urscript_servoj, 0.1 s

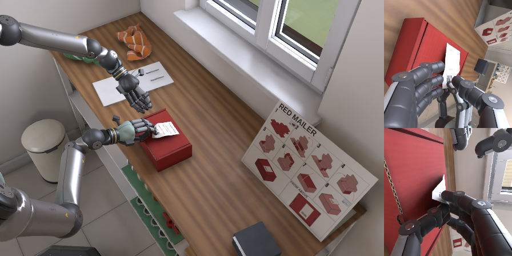R joints 18 -5 -59 75 68 -31 6, 641 0 127, 92 -20 -34, 33 -7 94, 0, tips 0 -7 144, 23 -1 145, 0 7 147, -23 1 145. L joints 83 32 -113 66 -20 34 -117, 689 87 162, 16 -74 -65, 14 -64 76, 12, tips 0 15 145, 23 -14 146, 0 -15 147, -23 -14 146. Torso joints 835. Base. Camera 162 -759 1176, 44 48 -76, 74 -67 0
servoj([0.3199, -0.0901, -1.0347, 1.3036, 1.1794, -0.5491, 0.1134]) # right
rq_move(255) # right
set_thumb([0.000, -0.007, 0.144]) # right
set_index([0.023, -0.001, 0.145]) # right
set_middle([0.000, 0.007, 0.147]) # right
set_ring([-0.023, 0.001, 0.145]) # right
servoj([1.4419, 0.5641, -1.9726, 1.1453, -0.3459, 0.5977, -2.0342]) # left
rq_move(231) # left
set_thumb([0.000, 0.015, 0.145]) # left
set_index([0.023, -0.014, 0.146]) # left
set_middle([0.000, -0.015, 0.147]) # left
set_ring([-0.023, -0.014, 0.146]) # left
set_torso([0.835])
set_base([0.000, 0.000, 0.0000])

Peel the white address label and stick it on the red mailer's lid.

servoj([0.3094, -0.0930, -1.0364, 1.2845, 1.1718, -0.5335, 0.1334]) # right
set_thumb([0.000, -0.002, 0.143]) # right
set_index([0.023, 0.000, 0.145]) # right
set_middle([0.000, -0.004, 0.142]) # right
set_ring([-0.023, 0.000, 0.145]) # right
servoj([1.4311, 0.5276, -1.9664, 1.1186, -0.3439, 0.5892, -2.0245]) # left
rq_move(230) # left
set_index([0.023, -0.015, 0.146]) # left
set_middle([0.000, -0.014, 0.147]) # left
set_base([0.000, 0.000, 0.0002])
